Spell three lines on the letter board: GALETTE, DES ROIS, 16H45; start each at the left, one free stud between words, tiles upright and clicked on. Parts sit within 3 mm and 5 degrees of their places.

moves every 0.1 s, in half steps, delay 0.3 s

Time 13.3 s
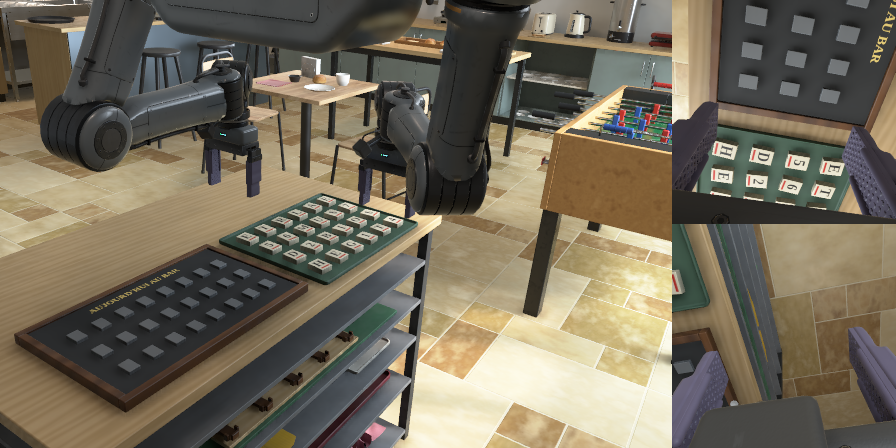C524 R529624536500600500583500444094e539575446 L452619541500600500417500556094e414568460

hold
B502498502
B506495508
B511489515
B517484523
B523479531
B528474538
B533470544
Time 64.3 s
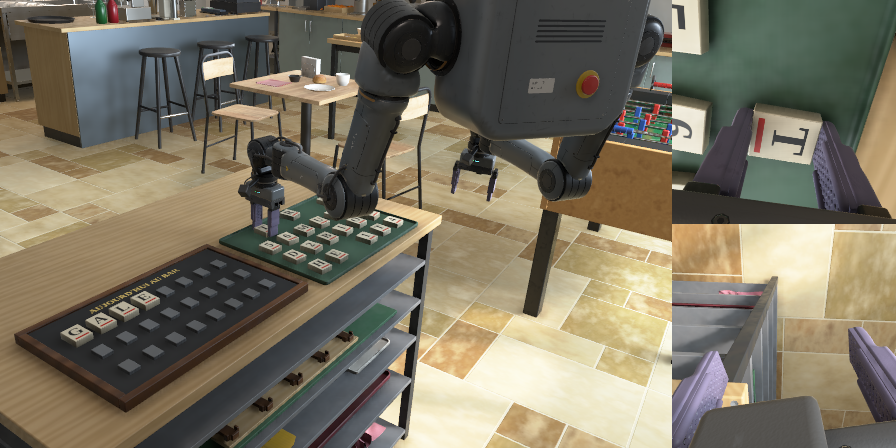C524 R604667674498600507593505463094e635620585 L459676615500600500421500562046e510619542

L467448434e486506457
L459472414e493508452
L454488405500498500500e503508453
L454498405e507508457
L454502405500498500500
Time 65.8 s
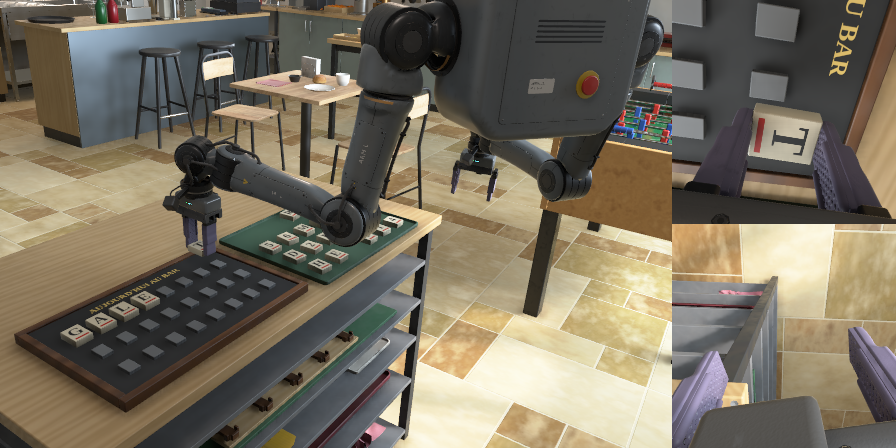C524 R604667674498600507593505463094e635620585 L428662551500600501418500558046e510622519

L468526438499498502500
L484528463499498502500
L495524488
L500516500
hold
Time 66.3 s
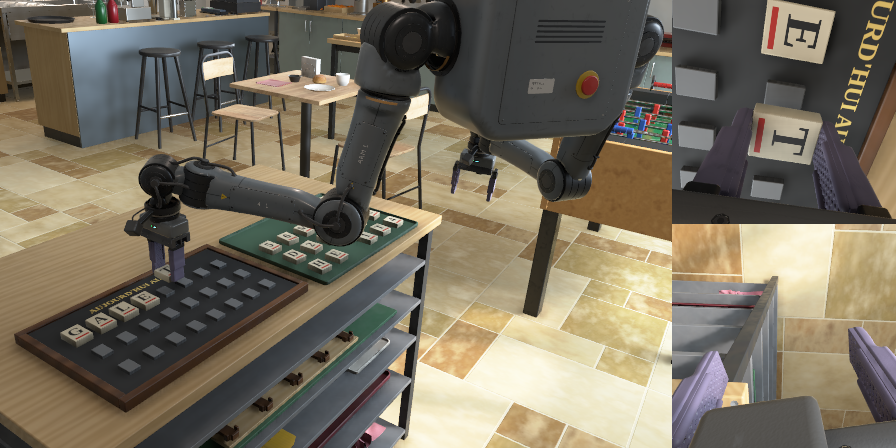C524 R604667674498600507593505463094e635620585 L417666530500600501418500557046e506621519

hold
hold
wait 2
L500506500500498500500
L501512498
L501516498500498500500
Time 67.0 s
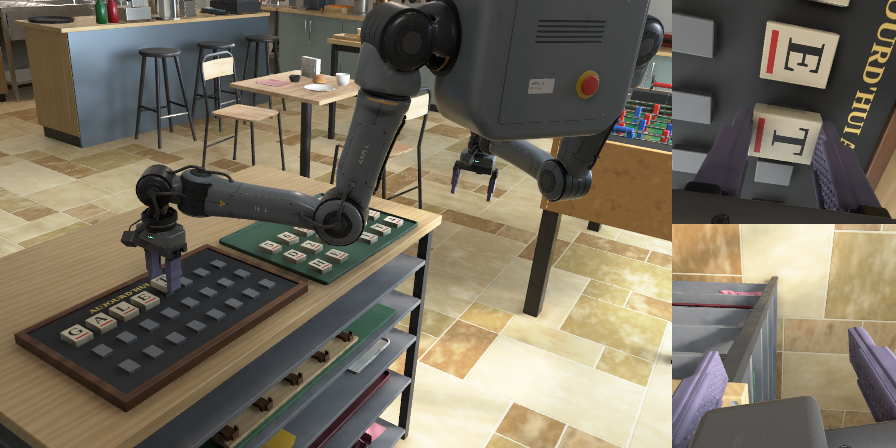C524 R604667674498600507593505463094e635620585 L417669529500600500417500556045e506621519

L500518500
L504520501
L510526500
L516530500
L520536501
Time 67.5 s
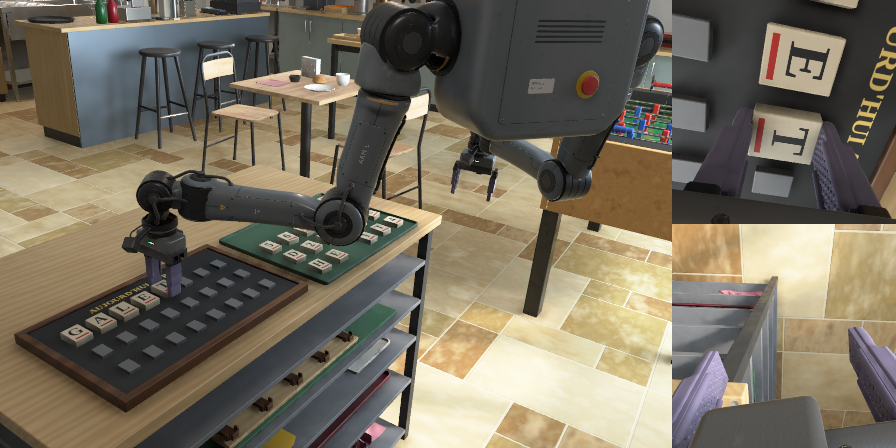C524 R604667674498600507593505463094e635620585 L417673529500600500417499555045e507621520

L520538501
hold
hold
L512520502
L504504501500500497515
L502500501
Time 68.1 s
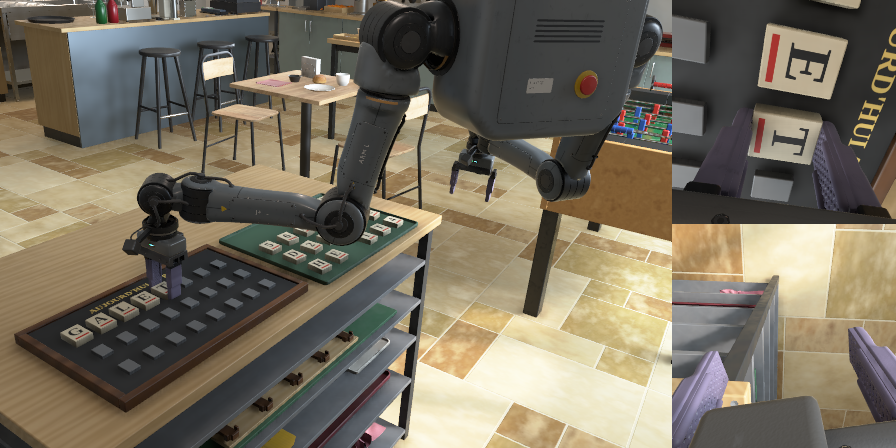C524 R603667674497600507593505463094e635620585 L417673529499600500416499555045e508621520

hold
hold
hold
hold
L498496499
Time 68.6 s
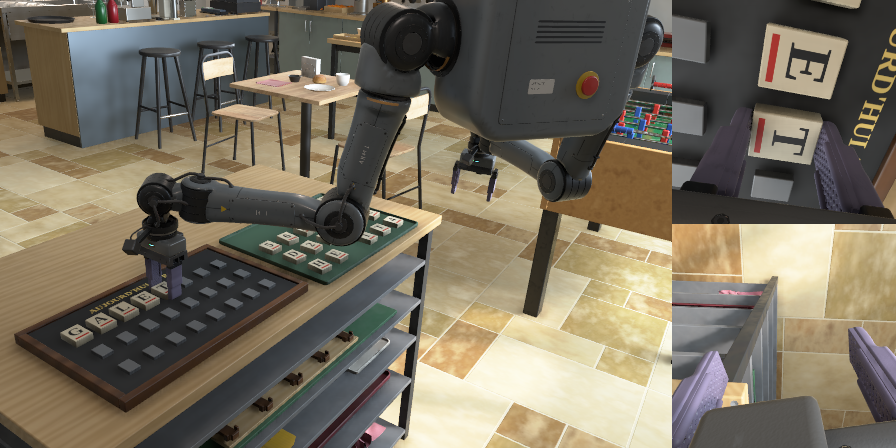C524 R604667674498600507593505463094e635620585 L417673529500600500417500555055e507621520

L500484500
L505468504
L529460524
L556462546e538506479
L575478559500502500500
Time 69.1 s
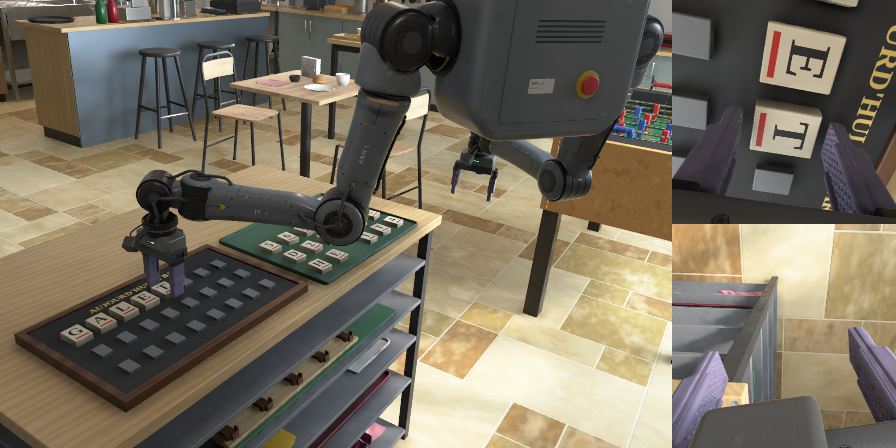C524 R604667674498600507593505463094e635620585 L417670529500600500416500555060e507621519

L582492565
L583498569
L582500570501502498500
L583500569
L582500567500502500500
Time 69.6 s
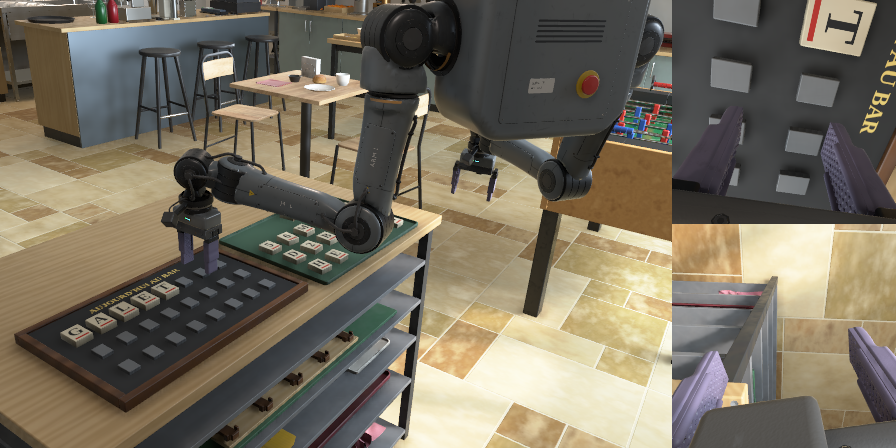C524 R604667674498600507593505463094e635620585 L435664543500600500417500556060e517623515

L582500567500502500500
L582500567501502498500
L581500569501504498500e504498480
L581502569
L582500567
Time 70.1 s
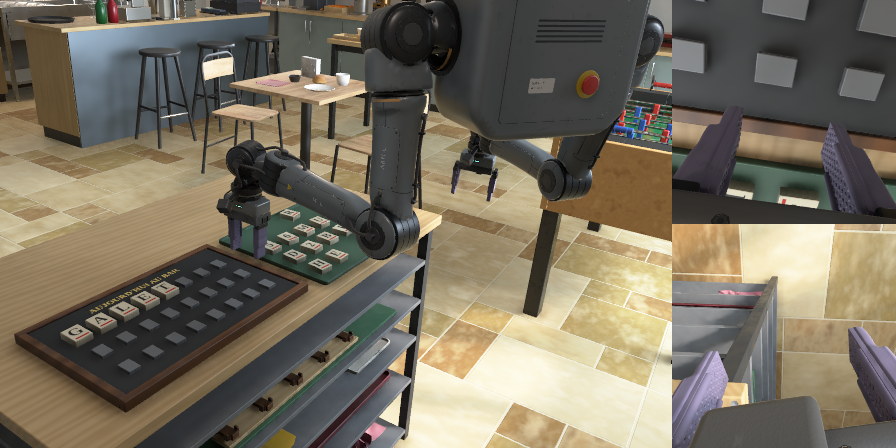C524 R604667674498600507593505463094e635620585 L460664564500600500418500557060e528622507

L583500569500502500500
L582500570
L581500569501502498500
L581500569501502498500
L581500569501502498500
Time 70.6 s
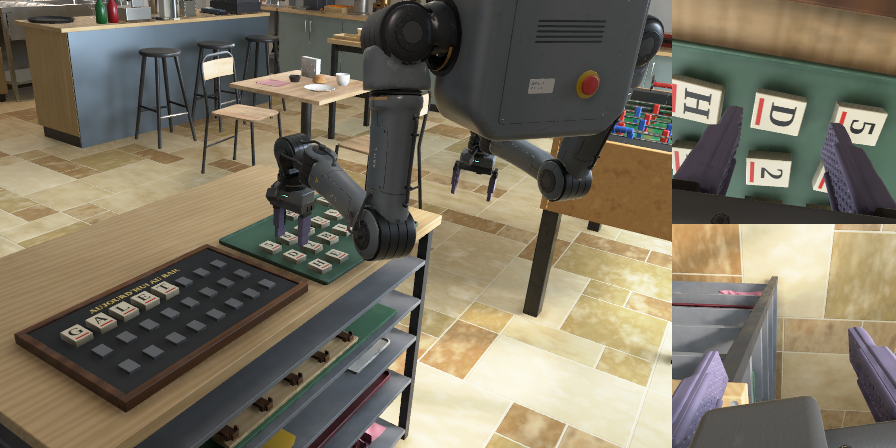C524 R604667674498600507593505463094e635620585 L481664581500600499419500559060e525622504

L581500569501502498500
L582500570500502500500
L582498570500504500500
L583498569
L583502569501502498500
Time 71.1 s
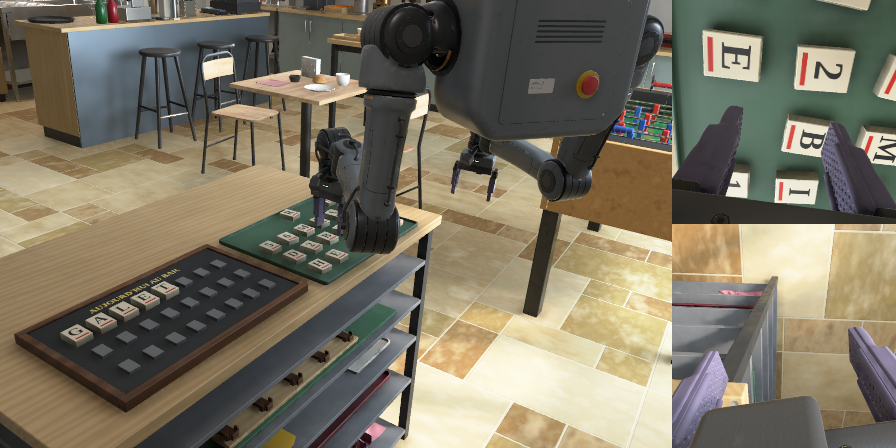C524 R604667674498600507593505463094e635620585 L504664600500600500420500560060e520623511

L580504566
L574508561501502498500
L562512551
L542514534
L522514518500502500500
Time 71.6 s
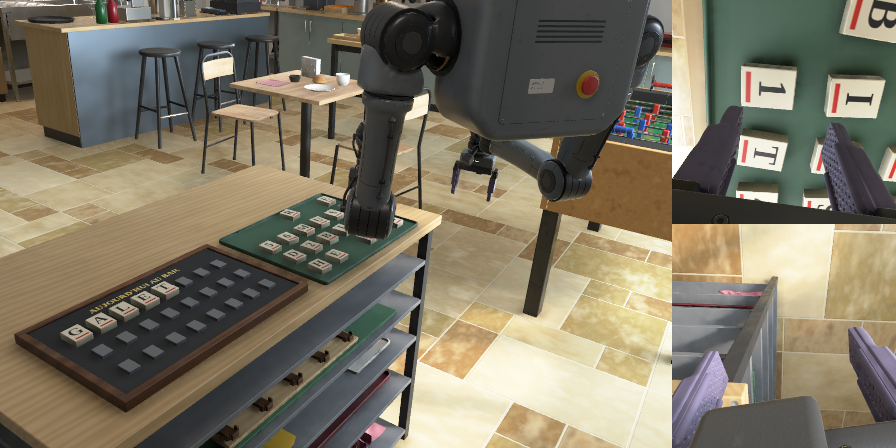C524 R604667674498600507593505463094e635620585 L527665619500600500422500562060e520623528

L508510506
L502504501
hold
hold
hold
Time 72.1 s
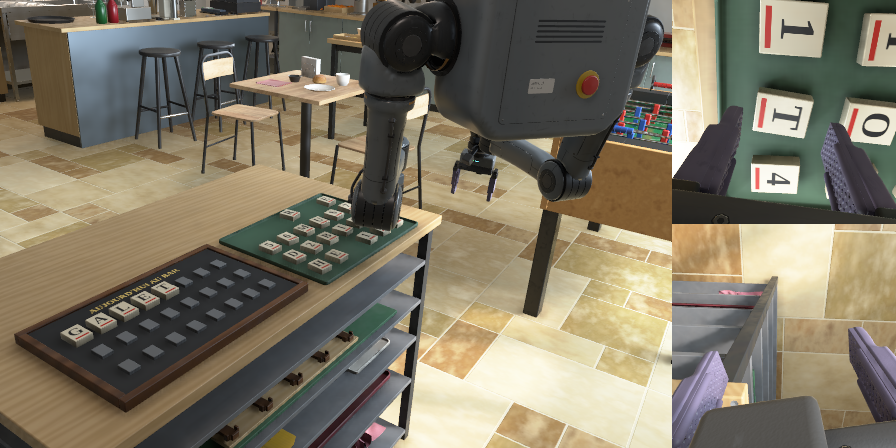C524 R604667674498600507593505463094e635620585 L535668625500600500423500563060e524622537

L500514500
L501530498
L501538498
L501536498500500500482
L500524500
L500510500
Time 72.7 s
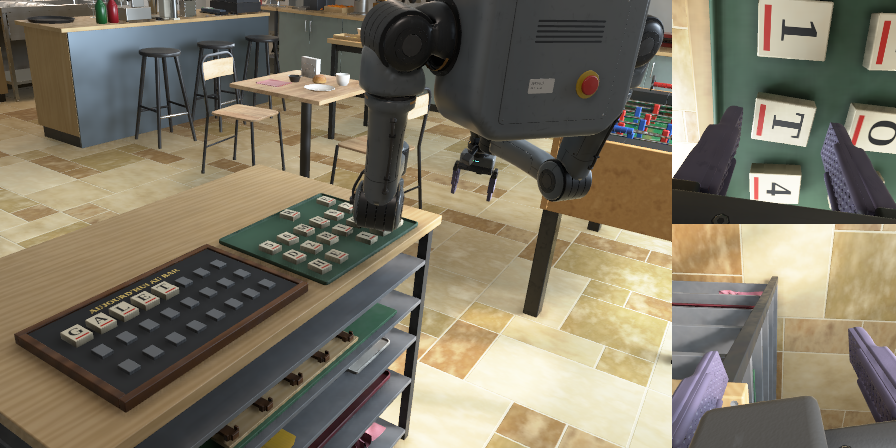C524 R604667674498600507593505463094e635620585 L535672625500600500423500563060e525622536

hold
hold
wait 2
L500484500
L496466499
L478446492
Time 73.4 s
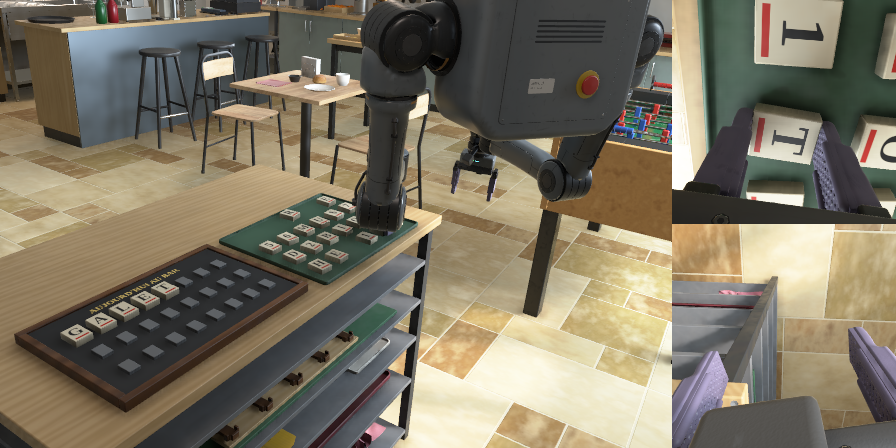C524 R604667674498600507593505463094e635620585 L535677625500600500423500563046e526622536

L457434483e469502487
L432448470500498500500e468502476
L415472461e475504464
L408490455500498500500e482504459
L407498452
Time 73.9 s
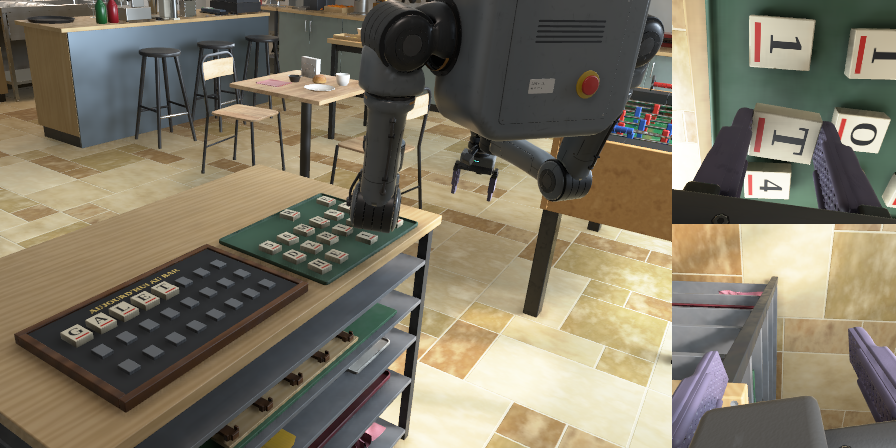C524 R605667674498600507593505463094e635620585 L530665623500600500423500563046e522622534

L407500452499498502500
L407500449499498502500
L408500448500498500500
L411502445500498500500
L414500444
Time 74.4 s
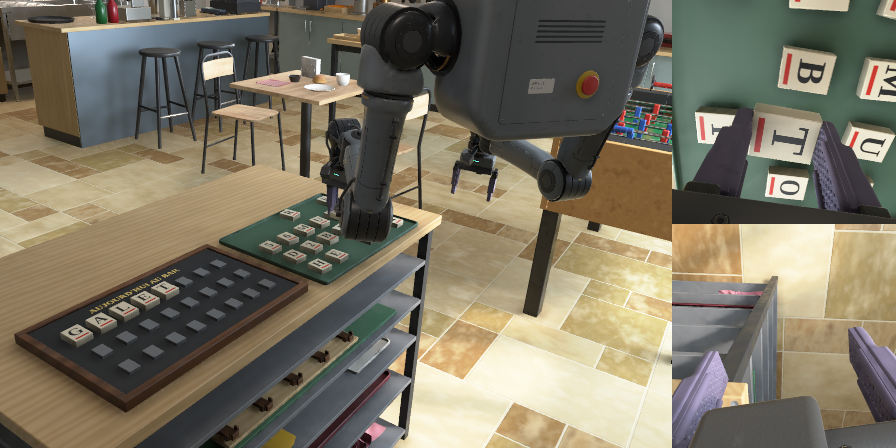C524 R604667674498600507593505463094e635620585 L505662611500600500421500562046e518623524

L413500442499498502500
L413500439
L417500437500498500500
L418500435
L420500434499498502500e494498492
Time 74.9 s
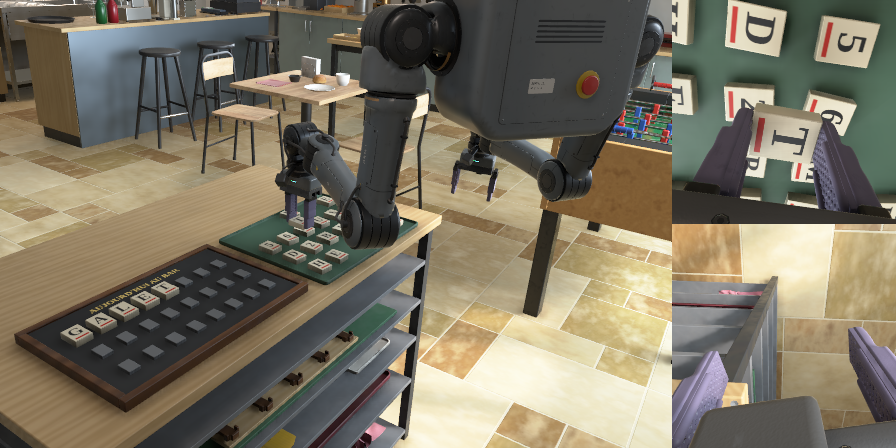C524 R604667674498600507593505463094e635620585 L480662595501600500420500560046e520623516

L421500432e489498494
L421500430499498502500e492500501
L425500428e491500505
L426500426500498500500e486500504
L427500425
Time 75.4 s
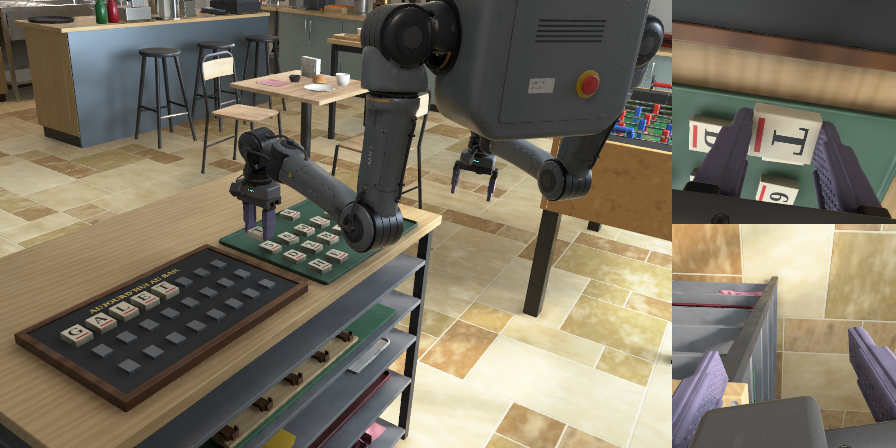C524 R604667674498600507593505463094e635620585 L458662577501600500419500559046e520623515

L429500423499498502500
L431504423499496502500
L435508421499496502490
L445516429
L456526443
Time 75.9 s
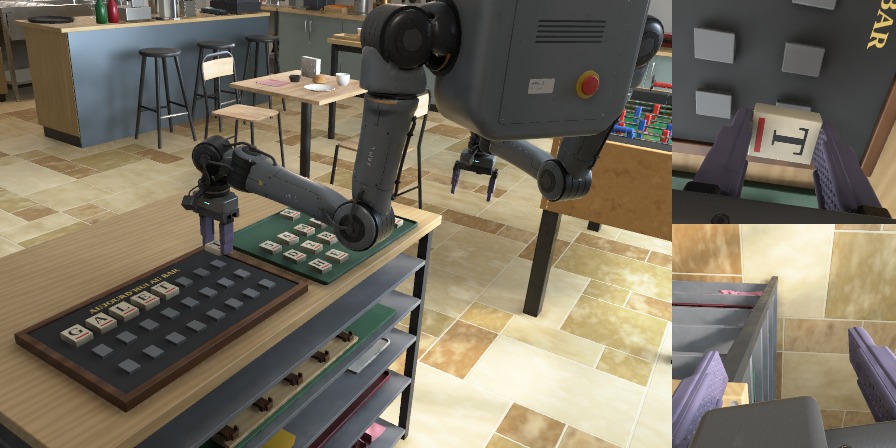C524 R604667674498600507593505463094e635620585 L435662554501600500418500557046e515623518

L476528470
L492526491500498500500
L503516500
L502504501
hold
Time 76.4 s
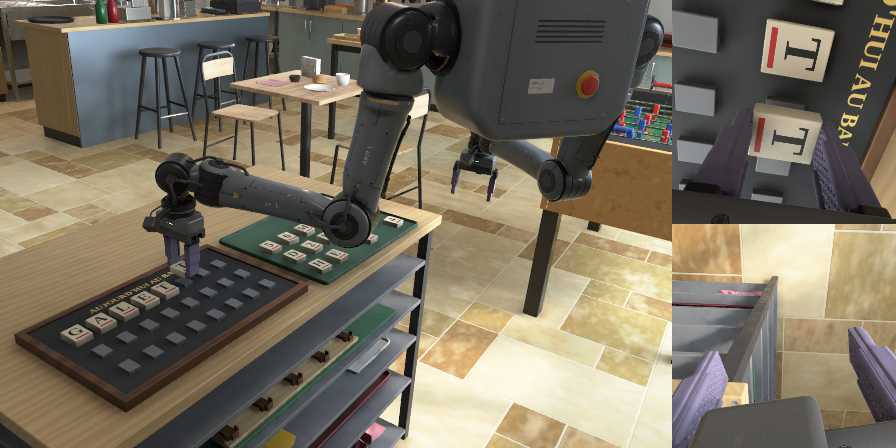C524 R604667674498600507593505463094e635620585 L424667540500600500417500556045e511622519

hold
L500506500499500502500
L501512498
L503516500
L503518500
